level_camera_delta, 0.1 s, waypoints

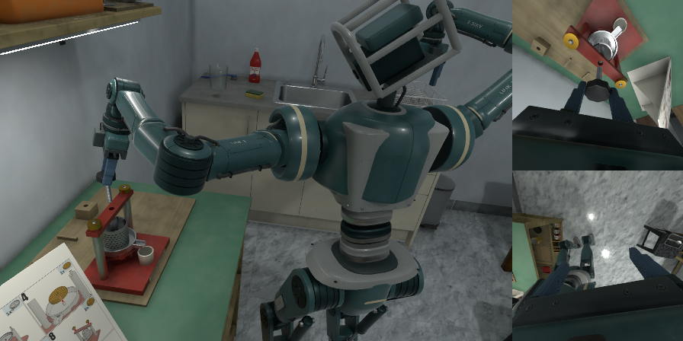R 543 242 1101, 0 100 0, 97 0 25, 110. L -328 442 718, -27 96 -12, 41 0 -91, 42. Base. Camera 1533, 4 49 87, 100 -8 0

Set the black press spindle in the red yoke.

R500500500 L500509500500500500492 B500500500
